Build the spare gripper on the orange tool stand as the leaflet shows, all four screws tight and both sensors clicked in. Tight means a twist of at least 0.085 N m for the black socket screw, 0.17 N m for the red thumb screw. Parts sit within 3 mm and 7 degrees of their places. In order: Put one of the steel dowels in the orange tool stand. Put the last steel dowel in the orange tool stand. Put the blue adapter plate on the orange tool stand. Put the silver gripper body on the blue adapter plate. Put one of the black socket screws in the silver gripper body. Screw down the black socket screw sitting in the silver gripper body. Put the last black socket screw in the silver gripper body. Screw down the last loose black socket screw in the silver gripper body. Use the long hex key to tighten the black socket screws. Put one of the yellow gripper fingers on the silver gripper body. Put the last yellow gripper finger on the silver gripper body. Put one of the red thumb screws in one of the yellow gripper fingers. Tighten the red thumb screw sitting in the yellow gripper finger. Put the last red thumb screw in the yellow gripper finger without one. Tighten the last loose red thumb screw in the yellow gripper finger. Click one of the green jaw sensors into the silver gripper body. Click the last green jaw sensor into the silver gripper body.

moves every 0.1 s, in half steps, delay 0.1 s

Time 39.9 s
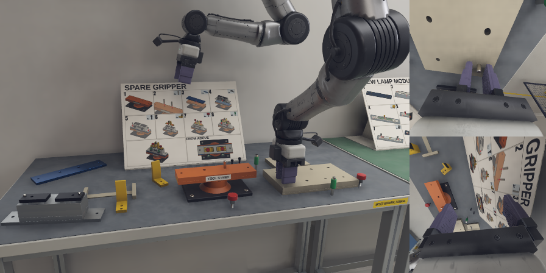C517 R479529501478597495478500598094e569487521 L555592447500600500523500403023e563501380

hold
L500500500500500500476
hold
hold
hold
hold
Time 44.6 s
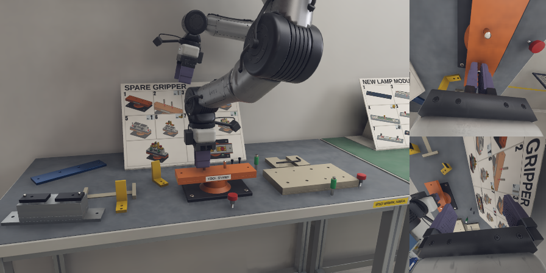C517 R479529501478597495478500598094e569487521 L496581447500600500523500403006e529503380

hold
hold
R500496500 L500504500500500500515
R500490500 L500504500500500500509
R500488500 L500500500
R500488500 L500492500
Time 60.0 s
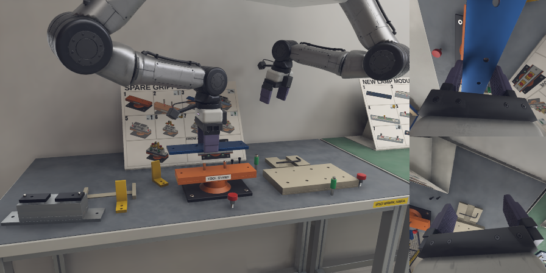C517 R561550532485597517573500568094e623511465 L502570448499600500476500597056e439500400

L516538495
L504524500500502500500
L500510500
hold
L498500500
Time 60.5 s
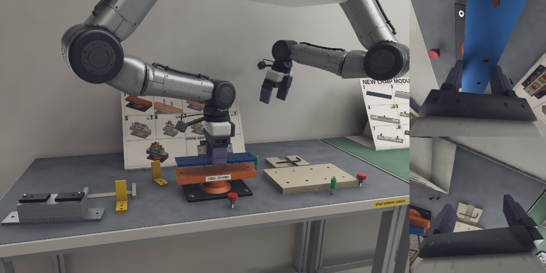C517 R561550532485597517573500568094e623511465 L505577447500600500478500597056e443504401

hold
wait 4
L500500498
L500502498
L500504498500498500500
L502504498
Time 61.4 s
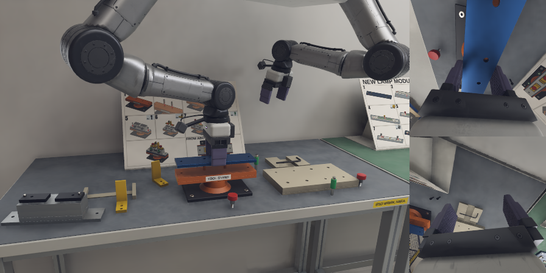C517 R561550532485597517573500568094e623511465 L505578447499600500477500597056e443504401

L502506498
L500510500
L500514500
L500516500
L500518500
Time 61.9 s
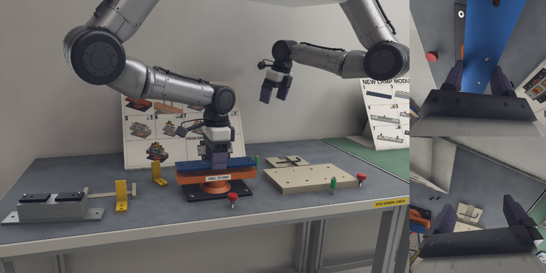C517 R561550532485597517573500568094e623511465 L505581447500600500477500597056e444505401

L500516500
L500512500
hold
L498502498
L498502498500500500500
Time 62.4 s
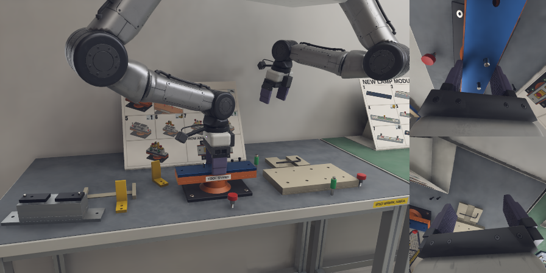C517 R561550532485597517573500568094e623511465 L506584447500600500477500597056e445506402

hold
hold
hold
L500502500500500500514
L500502500500500500509
hold
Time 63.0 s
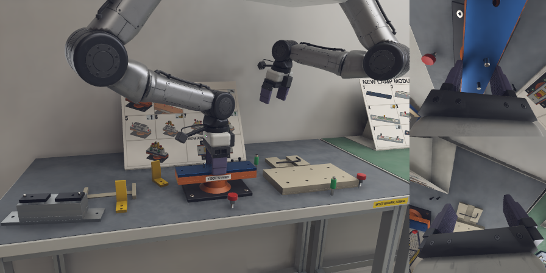C517 R561550532485597517573500568094e623511465 L506584447500600500477500597056e445506402

hold
L500498500
L500496500
L500486500
L500472500
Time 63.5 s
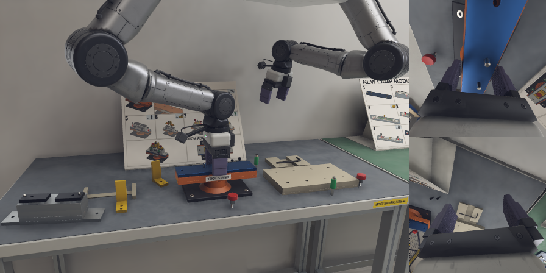C517 R561550532485597517573500568094e623511465 L506584447500600500477500597065e445506402

L498462500e486488501
L498458500
L500464500
L502474500
L500486500
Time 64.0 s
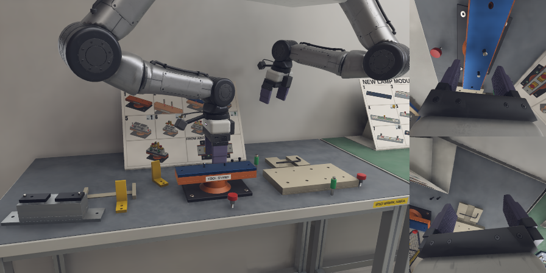C517 R561550532485597517573500568094e623511465 L505574447500600500477500597065e442503401

hold
hold
hold
B500499501
B496492510
B488480527
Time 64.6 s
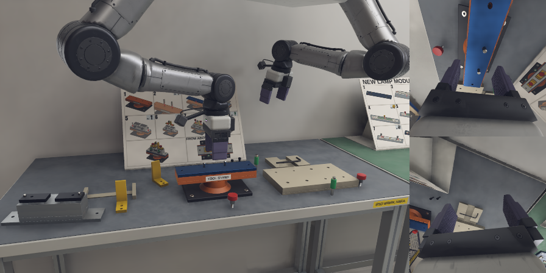C517 R561550532485597517573500568094e623511465 L505573447500600500477500597065e442503401

B480468545
B476461555
B475461555
B477469546
B484482529
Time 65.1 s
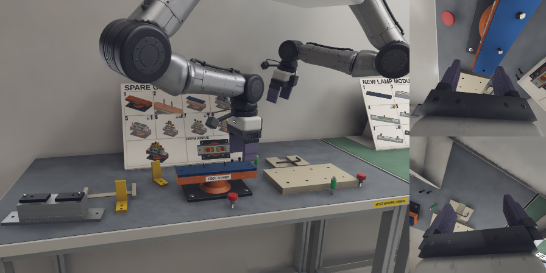C517 R567550538483597514562499579094e639511481 L526573444500600500462500592065e471503389

hold
hold
hold
hold
L504500500
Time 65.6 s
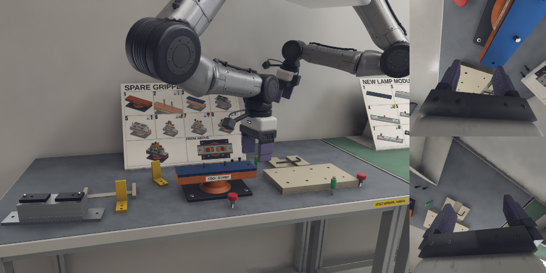C517 R569550538482597513558500582094e644511485 L532573443500600500457500590065e480503385

hold
hold
hold
L498498500
L490494497
L471492492500502500500
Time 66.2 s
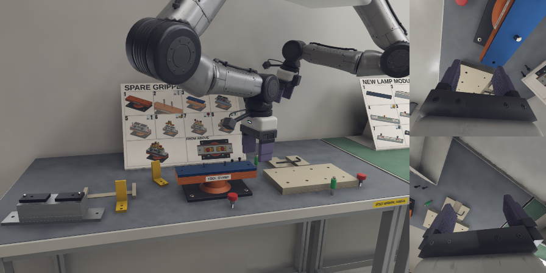C517 R569550538482597513558500582094e644511485 L533572443500600500457500590065e480503385

L447494485500504500505
L420498477500506500500
L398502471500508500500
L384504468500510500500
L380504468500510500500
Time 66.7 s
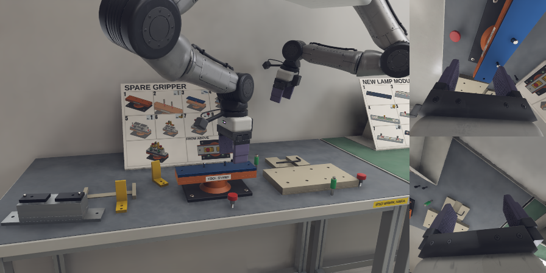C517 R569550538482597513558500582094e644511485 L513572438500600500462500593070e472492379

L380504468500510500500
L380506466500510500500
L380506466500510500500
L380506468500510500500
L382506468500510500500
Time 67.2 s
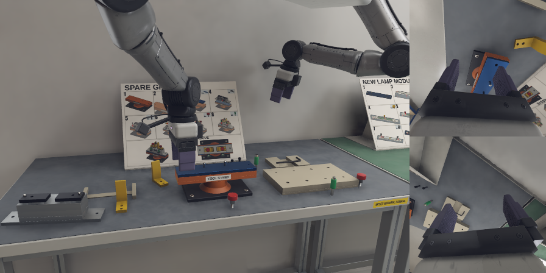C517 R569550538482597513558500582094e644511485 L481573429500600500471500596070e465474370

L382504468500510500500
L380504466500508500500
L380506468500508500500e483476509
L382506468500510502500e483482515
L382504468500512502500
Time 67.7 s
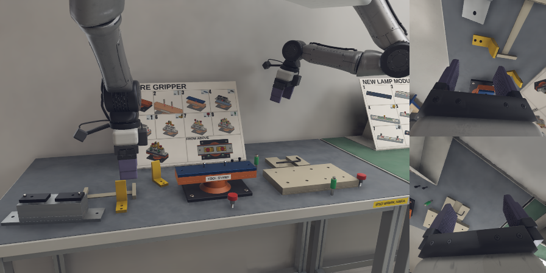C517 R569550538482597513558500582094e644511485 L449575420501600500479500598070e461465370

L382504466500510500500
L382506468500510500500
L390508473500510502500
L408512476500508500500
L433516480500506500500
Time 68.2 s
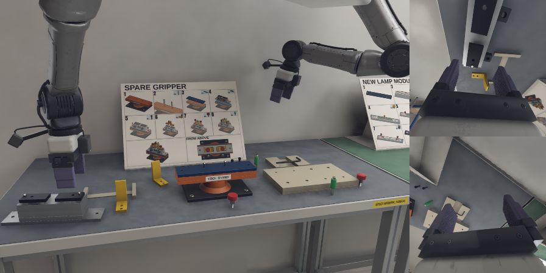C517 R569550538482597513558500582094e644511485 L418576412500600500488500599070e457466376

L459518487
L482514495
L496510500
hold
hold
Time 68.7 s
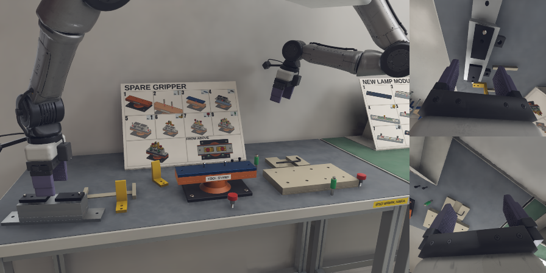C517 R569550538482597513558500582094e644511485 L410580409500600500490500600070e456471382

hold
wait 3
L498506498
L496514496498502500500
L498526496
L498536500
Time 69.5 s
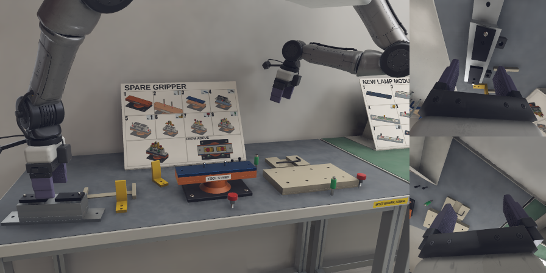C517 R569550538482597513558500582094e644511485 L410581409500600500491500600070e456473383

L498542500
L500544500
L500536500
L500526500
L500514498
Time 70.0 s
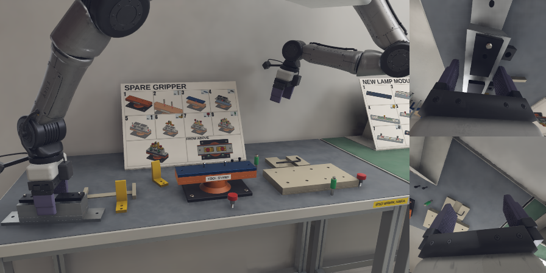C517 R569550538482597513558500582094e644511485 L410591409500600500491500600070e458482391

L500508500
hold
hold
hold
L500500498500500500460
L500500500500500500460
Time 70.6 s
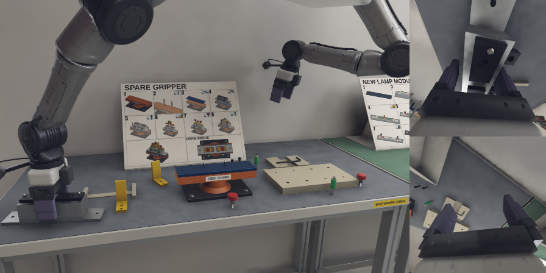C517 R569550538482597513558500582094e644511485 L410594409500600499491501600070e459485393

L500500500500500500460
L500500500500500500460
L500500500500500500460
L500500498500500500460
L500500500500500500490
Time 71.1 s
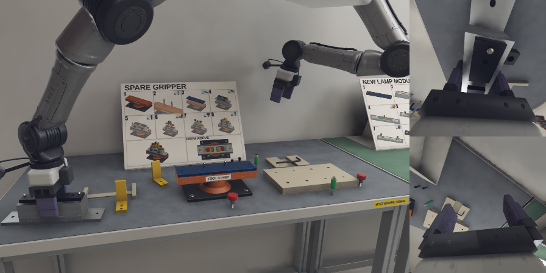C517 R569550538482597513558500582094e644511485 L410594409500600500491500600050e459485393

L500500500500500500490
L500500500500500500490
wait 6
L498500498
hold
hold
hold
L498494498
L498486498
L498464500e484460475
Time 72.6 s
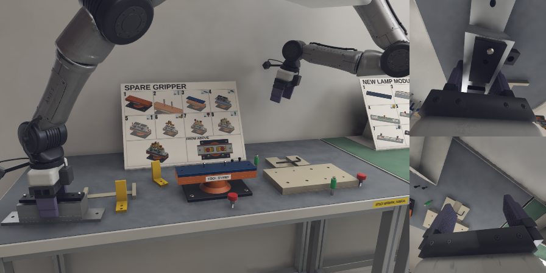C517 R570550538482597513558500582094e644511485 L410594408500600500491500600050e459484392

L496440500
L498420502500494500500
L510410505500486500500
L527416512500472500500
L543430518500456500500
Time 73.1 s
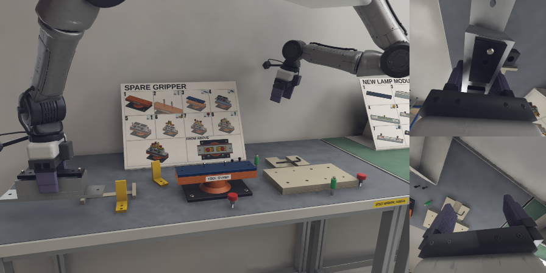C517 R569550538482597513558500582094e644511485 L412577409500600499484501599050e456470381

L560450525500440500500
L570466530502430500500
L574480532502426500500e508486479
L574488530500426500500e505492488
L574492530500428500500
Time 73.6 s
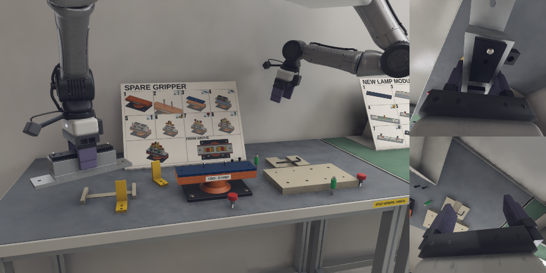C517 R570550538482597513558500582094e644511485 L429568416500600499431500572050e458461371

L574494530502428500500
L574496530502426500500
L572496530500426500500
L574496530500426500500
L574496530500426500500
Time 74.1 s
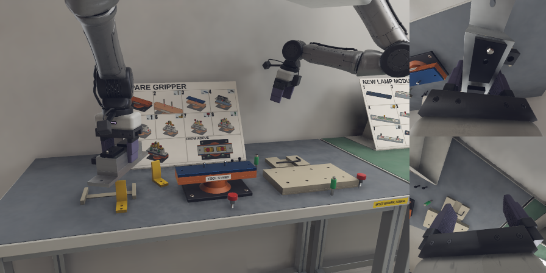C517 R569550538482597513558500582094e644511485 L449567424500600499401500512050e461462369

L574496528500428500500
L574496528500428500500
L574494530502426500500e507526507
L574494530502426500500
L574496530500426500500
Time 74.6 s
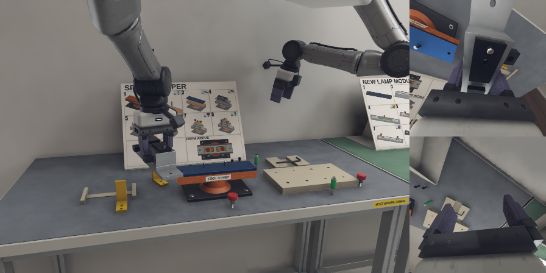C517 R570550538482597513558500582094e644511485 L469567432500600500415499447050e463469369

L576496528500426498500
L574496530500428500500
L572496528500428500500
L574496530500428500500
L574496528500428500500e527550516
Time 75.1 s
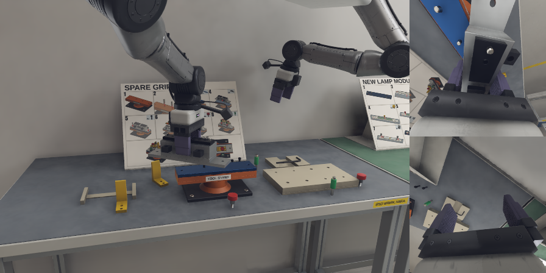C517 R569550538482597513558500582094e644511485 L489568440500600499468499405050e468481371

L568500528502434500500e529548516
L560504523502442500500e533546515
L543508516500458500500
L527512510500474498500
L510510505500488500500
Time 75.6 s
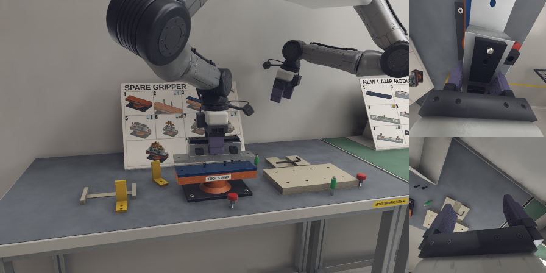C517 R570550538482597513558500582094e644511485 L505570446500600500519500402050e476493375

L502504502
hold
hold
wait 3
L500494500500498500500
hold
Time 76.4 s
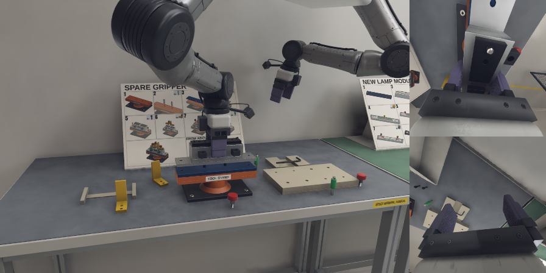C517 R569550538482597513558500582094e644511485 L505572447500600500522500402050e478495376

hold
L498498498
hold
L500500500502500500500
L500502500
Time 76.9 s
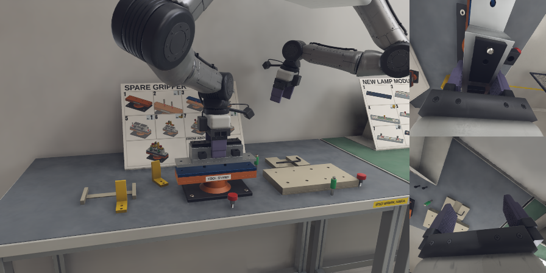C517 R569550538482597513558500582094e644511485 L505572447500600500523500403050e478495376

L498504500
L498502500
L500504500
L500508500
L500510500
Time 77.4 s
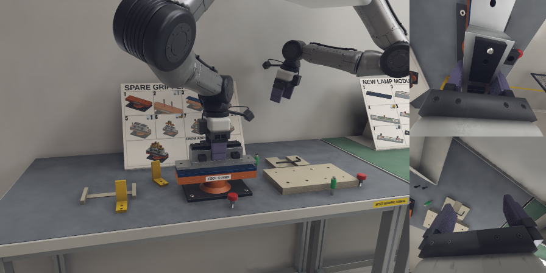C517 R569550538482597513558500582094e644511485 L505574447500600501523501403050e479496376

L498510500
L500506500
L500500500
L500500498
hold
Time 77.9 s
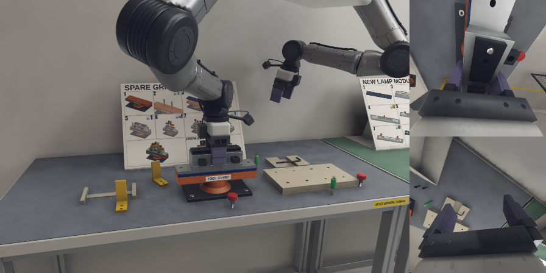C517 R569550538482597513558500582094e644511485 L505577447500600500523500403050e479497377

hold
L500504498500500500514
L500504498500500500508
hold
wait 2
L500502500
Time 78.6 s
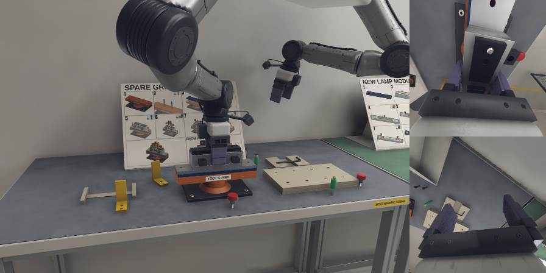C517 R569550538482597513558500582094e644511485 L505577447500600500523500403056e479497377

L500498502
L500492502
L500480500
L498462500
L503448506500502500500e484484499
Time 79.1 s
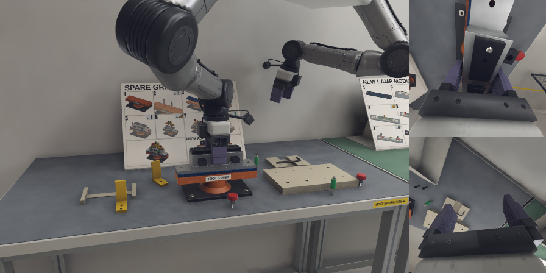C517 R569550538482597513558500582094e644511485 L505575447500600501523501403058e479497376

L510440521500506500500
L523446542500514500466
L536462567500522500500
L547484586498528500500
L552504599500530500500e509560609
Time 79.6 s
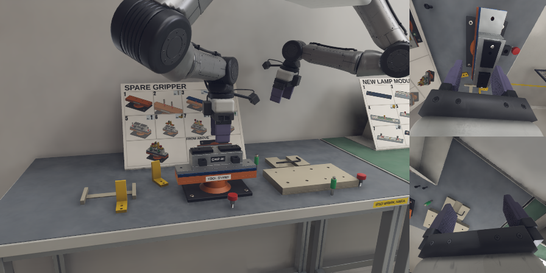C517 R569550538482597513558500582094e644511485 L510562455500600501513501401055e477498382

L552526599500530500500e515554614
L550542595500530500500e525548608
L549556590500528500500e534540601
L547566586500526500500e536534595
L538568573500524500500
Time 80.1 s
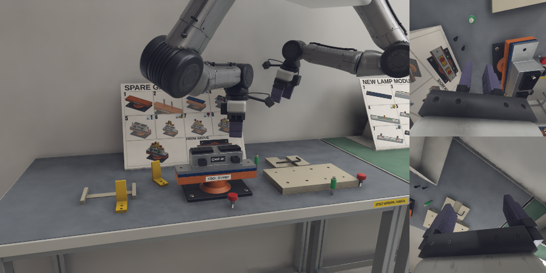C517 R569550538482597513558500582094e644511485 L523570481500600500486500401024e482512411

L530568555500518500500
L519560536502512498500
L511548517502506498500
L503532506
L500518500
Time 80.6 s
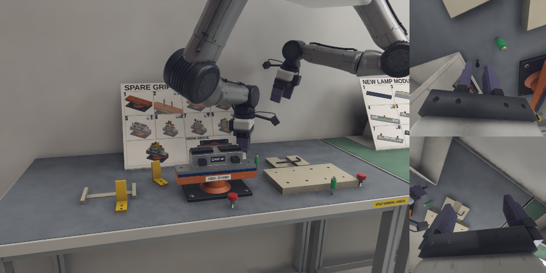C517 R569550538482597513558500582094e644511485 L530587494500600500471500404024e491518426

L500508498500500500500
hold
hold
hold
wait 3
L500506498
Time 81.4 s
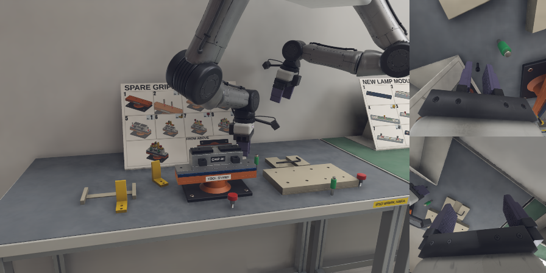C517 R569550538482597513558500582094e644511485 L530589494500600500471500404024e492518426

L502514496
L502522496e504502504
L500522498e503502506
L500516502e504502504
L500508500
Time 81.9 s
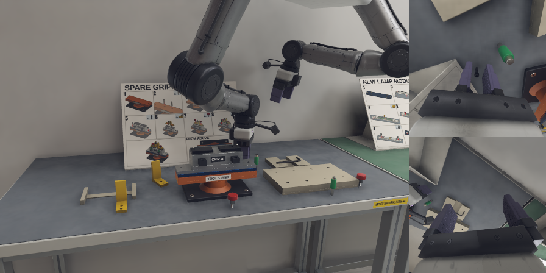C517 R569550538482597513558500582094e644511485 L531593493500600500471500404024e493519427

hold
hold
L500500500500500500476
hold
hold
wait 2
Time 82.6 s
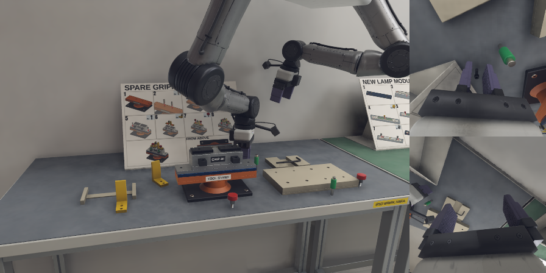C517 R569550538482597513558500582094e644511485 L531594493500600500471500404021e493519427

hold
hold
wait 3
L500496500
L500488500
L498468498
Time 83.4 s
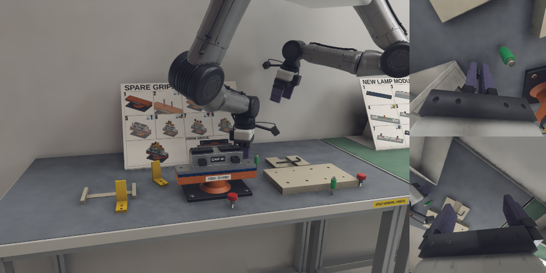C517 R569550538482597513558500582094e644511485 L531594493500600500471500404009e493519427

L493450493500504502500
L482434480500510500500
L469424465500518500500e442468469
L454420448500528500500e427456458
L443422437498536500500e422446447
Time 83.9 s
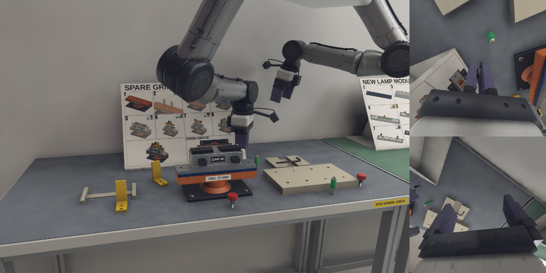C517 R570550538482597513558500582094e644511485 L527580489500600501464501407009e485515422

L436422428498538500500e423436437
L434422426498540500500e427426434
L432430422498542500500e434420426
L430442420500544500500e442414421
L425458415500546500500
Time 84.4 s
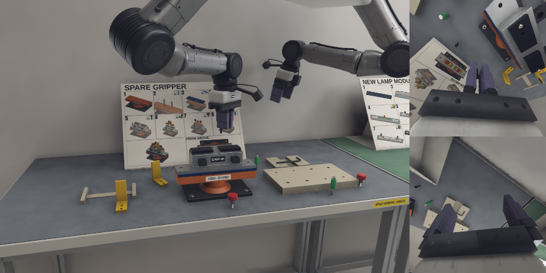C517 R569550538482597513558500582094e644511485 L511559471500600500434500425009e465497405

L421476411498548500500
L421494409498550500500
L425510413500548500500
L434532424500542500500
L449552441500532500500e503468466
